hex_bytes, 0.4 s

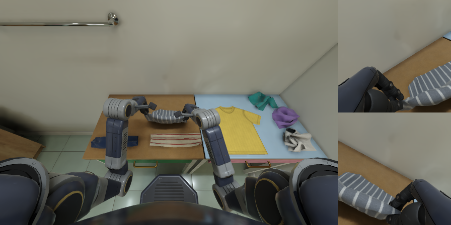R 85 538 349, -20 98 8, 2 -8 100, 0, tips 15 36 125, 25 48 125, 8 49 126, -10 43 56, -22 41 51. L -124 483 349, 12 99 8, 1 8 -100, 0, tips 15 -38 126, 24 -50 126, 6 -50 126, -10 -43 56, -22 -42 51. Base. Head 0 54. Camera 1448, 0 82 58, 100 0 0

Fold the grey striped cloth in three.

7846E57C483B8017F0FFF80080080080080080080080080080080080080080080087691A7C37CF8007FBFFF800800800800800800800800800800800800800800800800800800800800
